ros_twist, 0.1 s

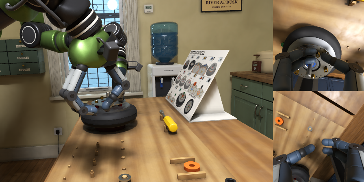R 444 -382 169, 0 0 -100, -85 -52 0, 16, tips 0 -17 130, 12 16 131, -12 16 131. L 485 -26 108, -1 2 -100, 10 -100 -2, 10, tips 0 14 129, 12 -13 131, -12 -13 130. Base. Camera 486 -800 284, 7 98 -18, 100 -8 -4

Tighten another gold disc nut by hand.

right_twist: {linear: {x: 0.000, y: 0.000, z: 0.000}, angular: {x: 0.00, y: 0.00, z: 0.00}}
right_gripper: {position: 0.016}
right_thumb: {thumb_x: 0.000, thumb_y: 0.000, thumb_z: 0.000}
right_index: {index_x: 0.000, index_y: 0.000, index_z: 0.000}
right_middle: {middle_x: 0.000, middle_y: 0.000, middle_z: 0.000}
left_twist: {linear: {x: 0.000, y: 0.000, z: 0.003}, angular: {x: -0.02, y: 0.01, z: 0.19}}
left_gripper: {position: 0.009}
left_thumb: {thumb_x: 0.000, thumb_y: 0.000, thumb_z: 0.000}
left_index: {index_x: 0.000, index_y: 0.000, index_z: 0.000}
left_middle: {middle_x: 0.000, middle_y: 0.000, middle_z: 0.000}
cmd_vel: {linear: {x: 0.000, y: 0.000}, angular: {z: 0.00}}
